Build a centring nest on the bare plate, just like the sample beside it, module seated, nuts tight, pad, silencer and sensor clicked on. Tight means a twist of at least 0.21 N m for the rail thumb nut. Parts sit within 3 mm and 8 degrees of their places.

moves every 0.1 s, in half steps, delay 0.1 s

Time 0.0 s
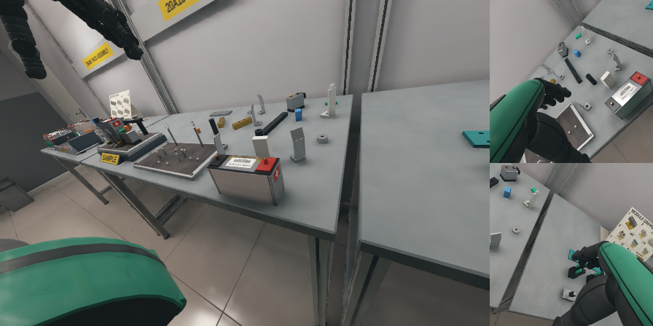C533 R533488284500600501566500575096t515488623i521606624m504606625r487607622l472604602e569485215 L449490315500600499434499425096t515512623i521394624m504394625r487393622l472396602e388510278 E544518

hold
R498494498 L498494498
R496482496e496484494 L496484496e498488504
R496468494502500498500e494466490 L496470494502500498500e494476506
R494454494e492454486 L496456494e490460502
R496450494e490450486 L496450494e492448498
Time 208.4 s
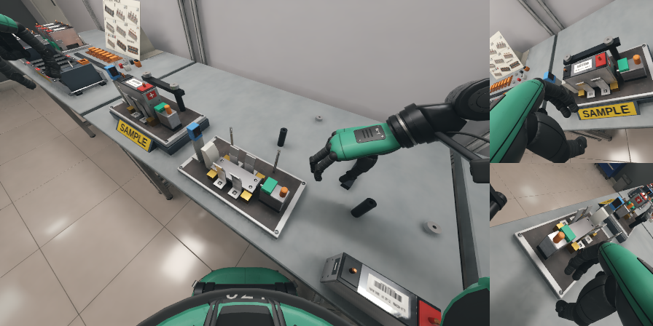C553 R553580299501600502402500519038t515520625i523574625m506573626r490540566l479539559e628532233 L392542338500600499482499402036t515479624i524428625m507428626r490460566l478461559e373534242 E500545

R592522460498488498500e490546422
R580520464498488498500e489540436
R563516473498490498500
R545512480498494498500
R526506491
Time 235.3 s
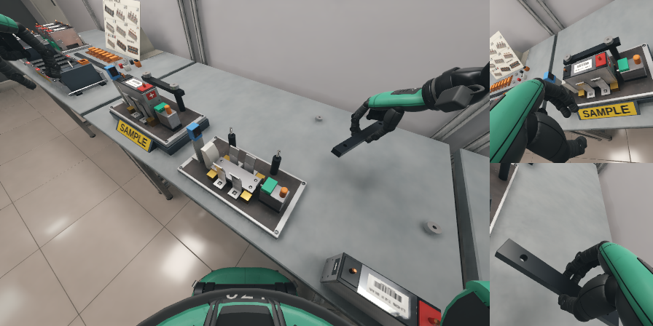C553 R576574329503600500448501585019t515529624i524563625m507563626r490542556l478541552e628531235 L392542338499600499482499402036t515479624i524428625m507428626r490460566l478461559e373534242 E500545

R420490506500538500500e491470553 Le498500500
R422488506500538500500e485462563
R422488506500538500500e477458571
R422490504500538500500e470458578
R422490506502538500500e458456584
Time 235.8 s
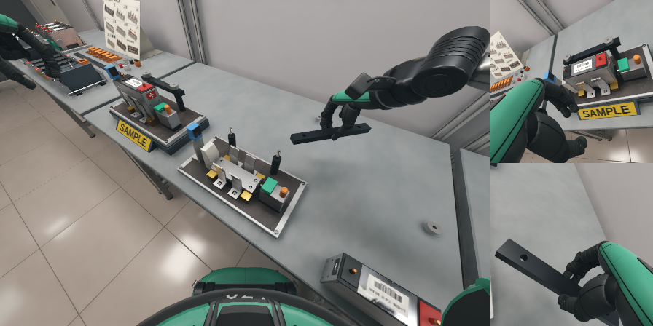C553 R555572330502600500480501598019t515529624i524563625m507563626r490542556l478541552e624523250 L392542338499600499482499402036t515479624i524428625m507428626r490460566l478461559e373533242 E500545

R422490506500538498500
R420488506500538498500
R422488506500538500500
R422488506502536500500e420464578
R422490506502536500500e409466572
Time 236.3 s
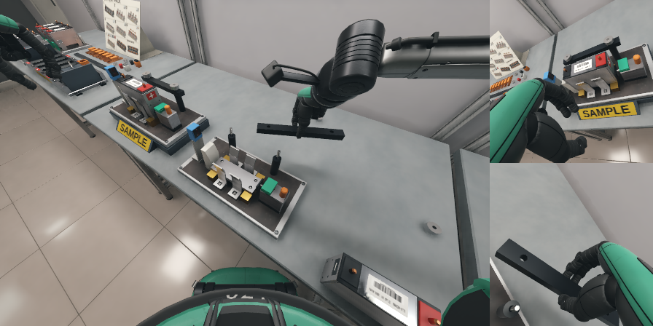C553 R533570331502600500516500599019t515529624i524563625m507563626r490542556l478541552e608512273 L392542338499600499482499402036t515479624i524428625m507428626r490460566l478461559e373533242 E500545

R422490508500538498500e405472567
R422492508500536498500e399484561
R428498505500532500500e408494548
R440506503502528500500e420498536
R460516502502520500500
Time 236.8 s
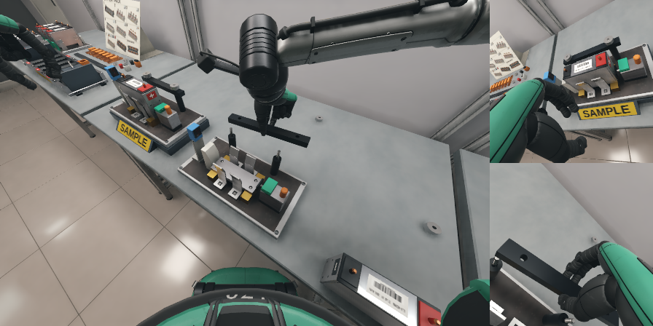C553 R512570332502600500547499588019t515529624i524563625m507563626r490542556l478541552e581507289 L392542338499600499482499402036t515479624i524428625m507428626r490460566l478461559e374533242 E500545

R476522501500512500500
R490514500500506500500
hold
hold
hold
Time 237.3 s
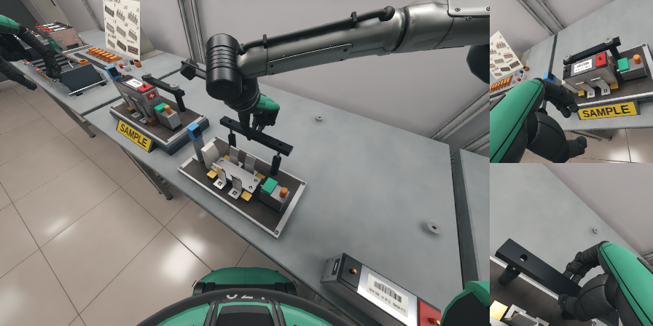C553 R505575332503600500557499582019t515529624i524563625m507563626r490542556l478541552e572509293 L392542338499600499482499402036t515479624i524428625m507428626r490460566l478461559e373533242 E500545

hold
hold
R502498498500500502500
R502500498
R500506498
R500510498
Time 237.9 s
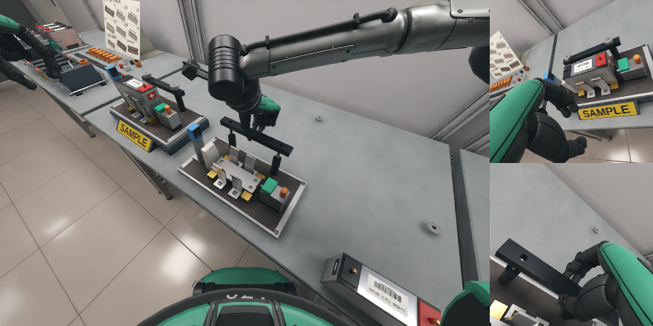C553 R506575332502600500557499582019t515529624i524563625m507563626r490542556l478541552e573509293 L392542338499600499482499402036t515479624i524428625m507428626r490460566l478461559e373533242 E500545

R500514498
R500516498
R500522498
R500526500
R500522500
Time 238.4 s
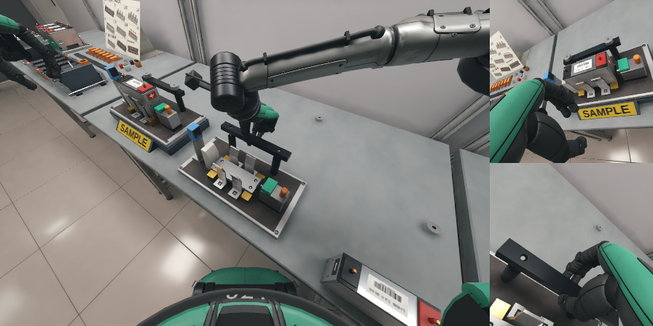C553 R505581332502600500556499583019t515529624i524563625m507563626r490542556l478541552e572512294 L392542338499600499482499402036t515479624i524428625m507428626r490460566l478461559e373533242 E500545

R500516498
hold
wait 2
R500502500t501516495i499493498m499492497r500501500l500501499
R500500500t500506499i500497499m500497499l500501500
Rt500499500i500501500m500501500r500499500l500500501
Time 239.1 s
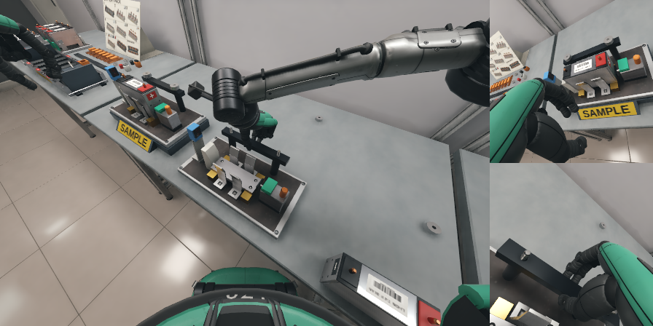C553 R505585332502600500556499583019t515529624i524563625m506563625r490542556l478542551e572514295 L392542338499600499482499402036t515479624i524428625m507428626r490460566l478461559e373533242 E500545

R500498498t500499500i500501500m500501500r500499500l500499501
Rt500498500i500502500m500502500
R502494500t500498500i500502500m500502500
R506476504t500495500i500506500m500506500r500500501l501500501e506484494
R512460509t500490500i500511500m500511500r500500502l501498503e514476489 Le500504502
R535458524t500490500m500510500r500499506l501499503e529482485
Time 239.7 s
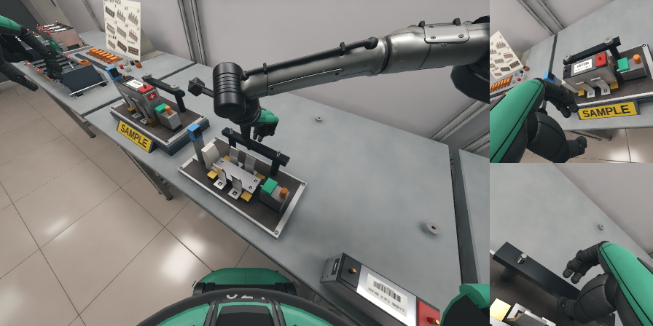C552 R506582333502600500556499583030t515524625i524569625m506569626r490541557l478541553e572513294 L392543338499600499482499402036t515479624i524428625m507428626r490460566l478461559e373534242 E500545

R560472541t500494500r500499504l501498503e547496482
R575488556500500502500l501499503e553502479
R583510560r500500502l501499503e553510479
R585522560r500500502e545518484
R585524562r500500502e539516484
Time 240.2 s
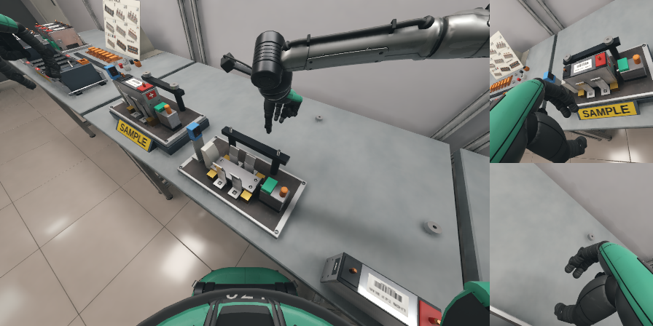C553 R523578347501600500556500583046t515516625i524577625m506577626r490540563l479538558e584511290 L392542338499600499482499402036t515479624i524428625m507428626r490460566l478461559e373533242 E500545

R585528562r500500502l500500501
R583530560r500500502
R583528560502500502500r500500502l500501501
R585528562
R585528562e510516498
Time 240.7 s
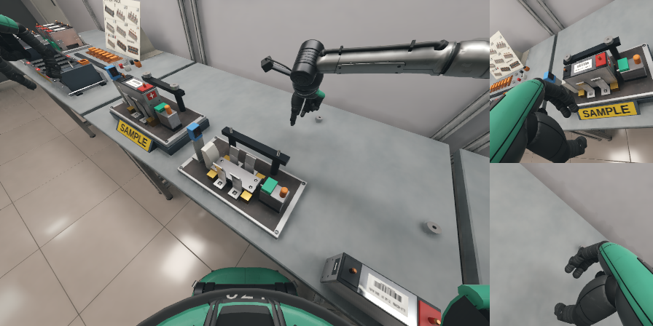C553 R546585365501600499556500583046t515516625i524577625m506577626r490540566l479539559e593517287 L392542338499600499482499402036t515479624i524428625m507428626r490460566l478461559e373533242 E500545

R583528562
R583526562502502500500
R583528560
R577526556
R567522551
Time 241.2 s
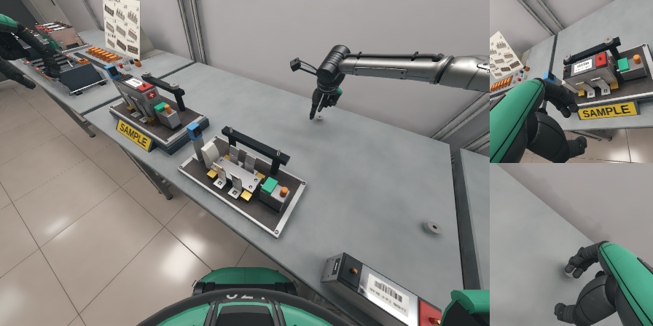C553 R566592381501600499557500582046t515516625i524577625m506577626r490540566l479539559e594524288 L392542338499600499482499402036t515479624i524428625m507428626r490460566l478461559e373533242 E500545

R550516540
R533510528
R517506515
hold
R500500500502500500500
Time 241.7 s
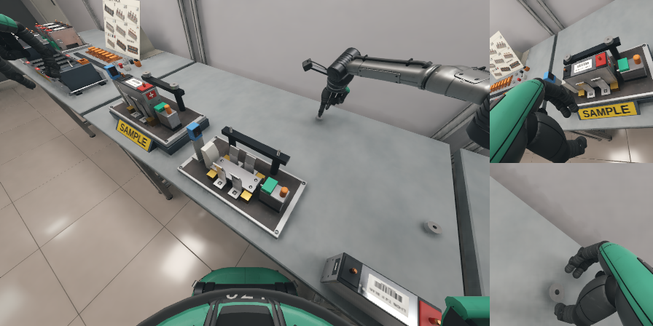C553 R578597390501600499557500582046t515516625i524577625m506577626r490540566l479539559e590529290 L392542338499600499482499402036t515479624i524428625m507428626r490460566l478461559e373533242 E500545

hold
R498502500
R498516500e496502500
R498534498e494508502
R498540498
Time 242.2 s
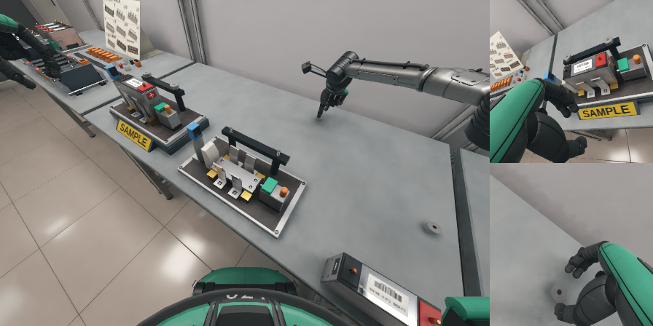C553 R578599391501600500557500582046t515516625i524577625m506577626r490540566l479539559e590530290 L392542338499600499482499402036t515479624i524428625m507428626r490460566l478461559e373534242 E500545

R498536500
R500518500
hold
hold
hold
R500500500t500503500i500497500m500496500
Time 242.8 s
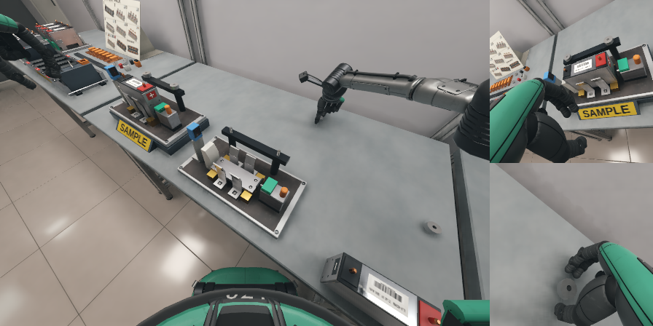C553 R578605390501600500557500582046t515516625i524577625m506577626r490540566l479539559e588533291 L392542338499600499482499402036t515479624i524428625m507428626r490460566l478461559e373534242 E500545

Rt500506500i500495500m500494500
Ri500495500m500494500
Rt500505500i500495500m500494500
Rt500505500i500495500m500494500
Rt500505500i500495500m500494500
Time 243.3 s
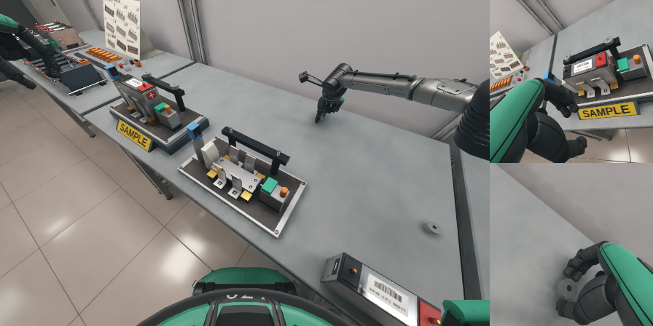C553 R578605391501600500557500582033t515522625i524570625m506569626r490540566l479539559e588533291 L392542338499600499482499402036t515479624i524428625m507428626r490460566l478461559e373533242 E500545

Rt500506499i500495500m500494499
Rt500506499i500495500m500494499
Rt500501500i500495500m500499500
Ri500495500
Rt500504499i499499500m500497499
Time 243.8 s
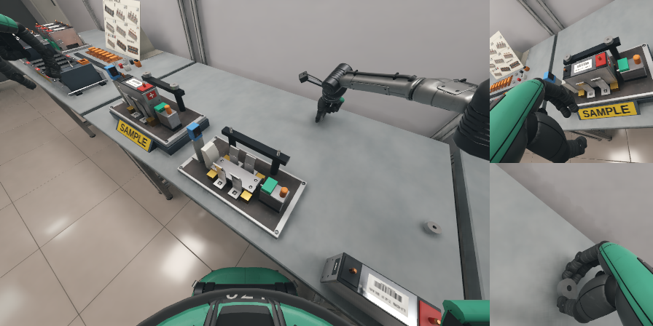C553 R578605391501600500557500582024t515526625i524563626m506565626r490540566l479539559e588533291 L392542338499600499482499402036t515479624i524428625m507428626r490460566l478461559e373533242 E500545

Rt501512497i499497498m500494497r500500498l500500499
Rt501515496i499496498m500492497r500500497l501500497
R500496500i499495498
R500482500i499494499r500500497l501501497
R500464498m499492497r500500497
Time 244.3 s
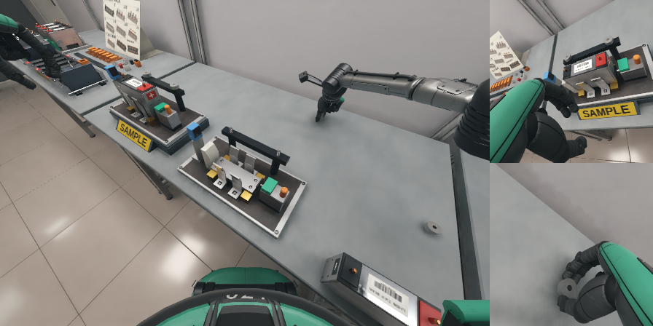C553 R578605390501600500557500582022t516527624i524563625m507564626r490540563l479539557e588533291 L392542338499600499482499402036t515479624i524428625m507428626r490460566l478461559e373533242 E500545

R500448498l500500498
R500436500r500500497l500500498
R500426500e506466494
R500424500r500501497l500501498e504462492
R500428498
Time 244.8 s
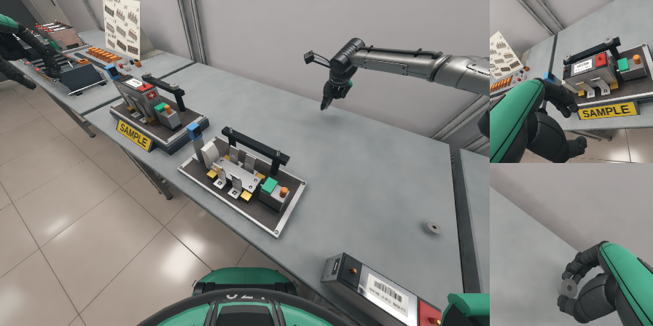C553 R578589391501600500557499582021t516527624i524563626m506564626r490540559l479540554e591526290 L392542338499600499482499402036t515479624i524428625m507428626r490460566l478461559e373534242 E500545

R500438498
R500452500r500501498l500501498
R500464500
R500480500i499494498
Rt500515496i499493498m500491497r499502499
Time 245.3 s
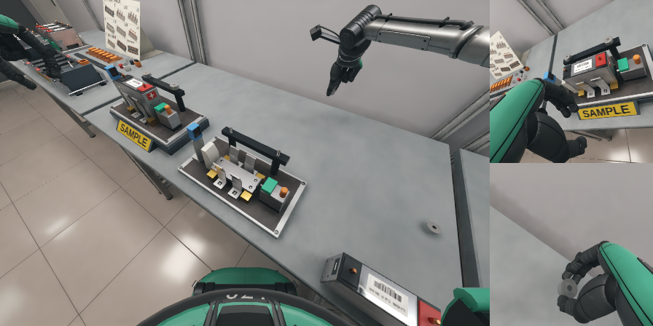C553 R578576390501600500557500582021t516527624i524563626m506564626r490542556l478542551e591520289 L392542338499600499482499402036t515479624i524428625m507428626r490460566l478461559e373534242 E500545

Rt500517495
Rt501518495i499492497m500490496
R496500496
R483498483500498500500
R470494465500496500500
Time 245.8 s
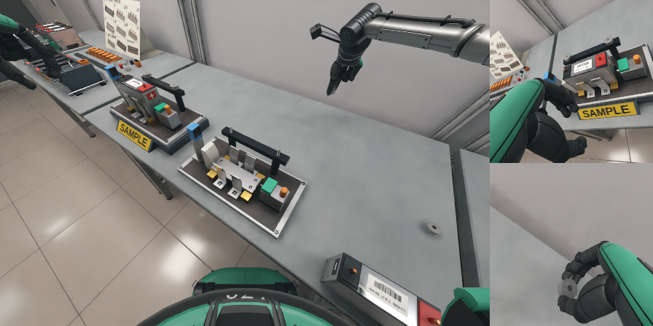C553 R577575390501600500557500582021t515527624i524562625m507564626r490543556l478542551e591520288 L392542338499600499482499402036t515479624i524428625m507428626r490460566l478461559e373533242 E500545

R455492444500494500500e533478472
R442492429500492500500e535474470
R434492421500492500500
R428490417498492500500
R426492415498492500500
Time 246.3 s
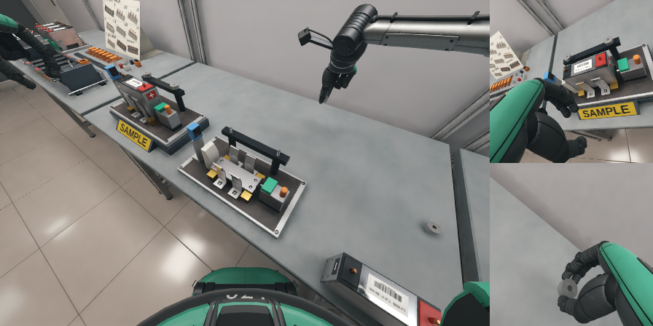C553 R565573375501600501552498585021t515527624i524562625m507564626r490543556l478542551e600515281 L392542338500600499482499402036t515479624i524428625m507428626r490460566l478461559e373533242 E500545

R426490415498490500500
R428490415498490500500e507482486
R428490413498492500500e502480490
R428490413496492500500e496482496
R428492415496492500500
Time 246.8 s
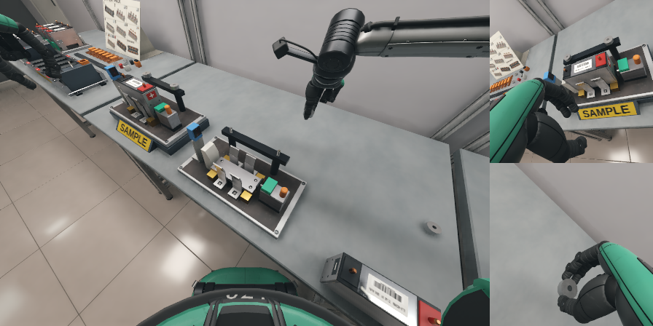C553 R545571349501600502545498590021t515527624i524562625m507564626r490543556l478542551e604511277 L392542338499600499482499402036t515479624i524428625m507428626r490460566l478461559e373533242 E500545

R426490417498490500500
R428494417498490500500
R432500423498492500500e475482515
R441508433500494500500e471482517
R456516454500494500500
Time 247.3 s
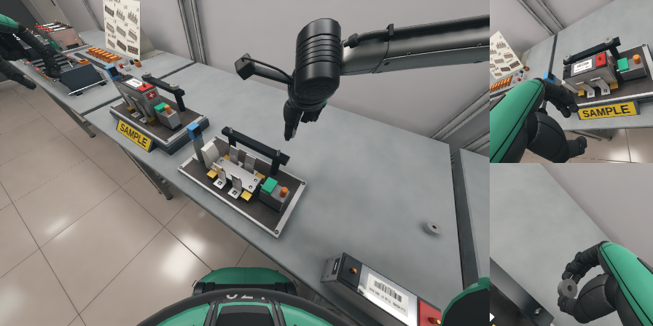C553 R527570326501600502537498593021t515527624i524562625m507564626r490543556l478542551e600507278 L392542338499600499482499402036t515479624i524428625m507428626r490460566l478461559e373533242 E500545

R473522475
R489518488
R498506496t502518495i499494498m499490496
hold
hold
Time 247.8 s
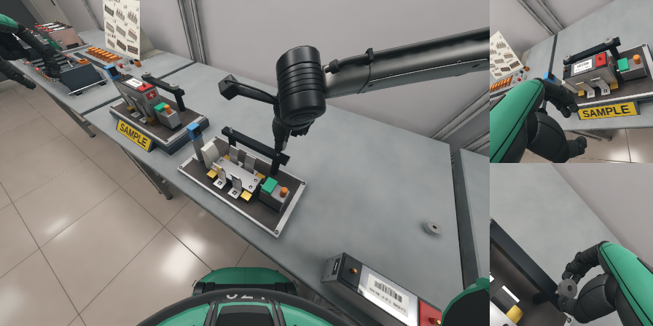C553 R522573321501600502535498594021t515527624i524562625m507564626r490543556l478542551e595507281 L392542338499600499482499402036t515479624i524428625m507428626r490460566l478461559e373533242 E500545

R500508500498500498500
R500516502498500496500
R500518502
R500514500
R500508498
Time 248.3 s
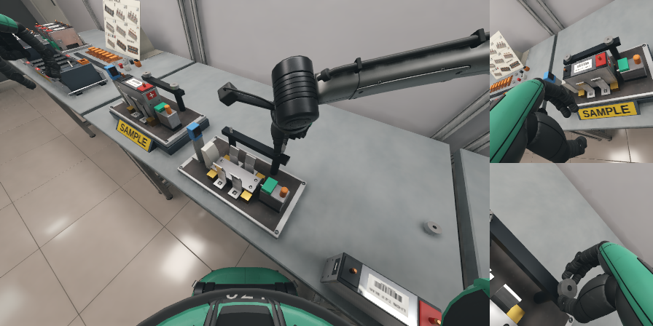C553 R522576321503600501535498594021t516528624i524562625m506564626r490543556l478542551e594508282 L392542338499600499482499402036t515479624i524428625m507428626r490460566l478461559e373533242 E500545

hold
hold
hold
R500506500
R500512500500506500500
R500508500500540500500
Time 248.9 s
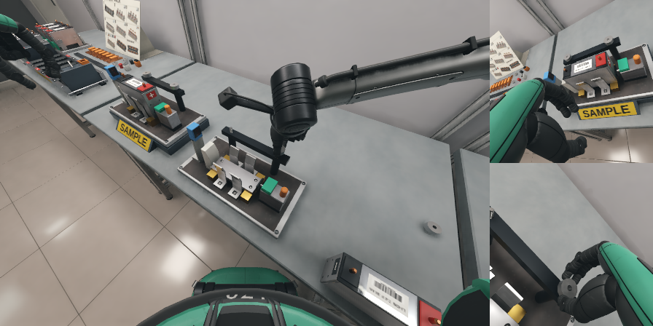C553 R522578321503600501536498593021t516528624i524562625m506564626r490543556l478542551e594509283 L392542338499600499482499402036t515479624i524428625m507428626r490460566l478461559e373533242 E500545

R500502500500578498500e438496539
R498502498498596498500e418488540
R498502498498598498500e411460524
R498502498500598498500e410444510
R500500496500598498500e418458506
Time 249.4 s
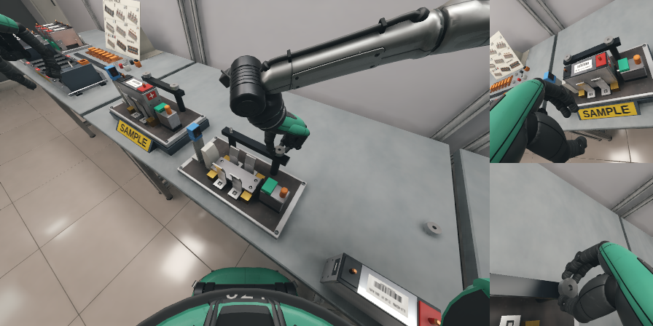C553 R522579321502600498585499553021t515528624i524563625m506565626r490543556l478542551e578505289 L392542338499600499482499402036t515479624i524428625m507428626r490460566l478461559e373533242 E500545

R500500498498600498500e434474503
R498500498498592500500
R498500498500558500500e480502505
hold
hold
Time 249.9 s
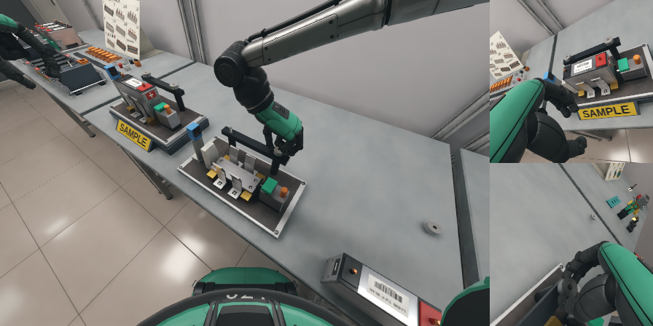C553 R522579321501600497597498475021t516529624i525563625m506565626r490543556l478542551e564499290 L392542338499600499482499402036t515479624i524428625m507428626r490460566l478461559e373534242 E500545

hold
R498502498500498500500t500512497i498494499m499491497
R498502498500494500500t500504499i499498499m500497499
R498502498500492500500t500499500i500501500m500501500
R498504498500490500500t500499500
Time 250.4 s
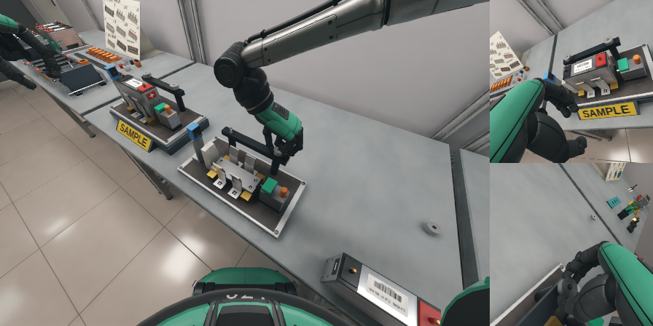C553 R522579321501600497597498477022t516528624i524564625m506565626r490543556l478542551e564499290 L392542338499600499482499402036t515479624i524428625m507428626r490460566l478461559e373533242 E500545

R498504498500484500500t500498500i500501500m500502500
R500500498500472502500t500498500i500502500m500502500
R500498500500440502500t499494500i500505500m500506500r500499501l500499501
R500498500500410500500i500507500r500499502
R500498498500396500500t499497500i499505500m500504499r500498506l501498505e539474474
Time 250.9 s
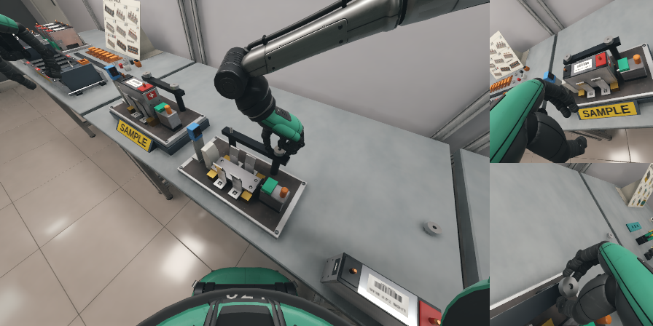C553 R522580321502600498599499513032t516523624i525569625m506571626r490543556l478541551e566497289 L392542338500600499482499402036t515479624i524428625m507428626r490460566l478461559e373534242 E500545

R500498498500394502500t499499500i499502500m500501499r500499504l501499504
R500500498500394502500r500499506l501498504e566482463
R500500498502394502500r500499505l500499504
R500500498502396502500r500498503l500500504e586502454
R500498498500396502500r500500502
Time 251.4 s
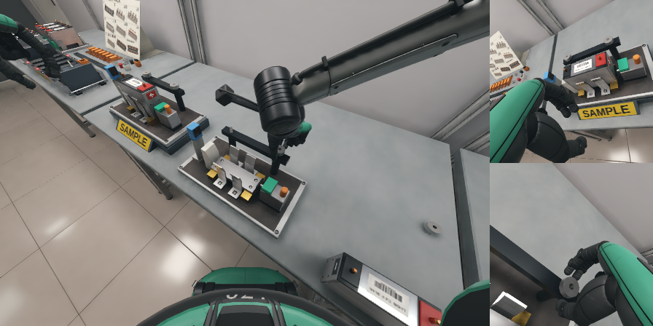C553 R522579321503600500542498591037t515521624i524573625m506573625r490540564l478539558e582492281 L392542338500600499482499402036t515479624i524428625m507428626r490460566l478461559e373534242 E500545

R500500498500394504500r500500501e611548445
R502500498500394504500e613580444
R504500500502402504500
R504500500500412504500
R502500500500418502500
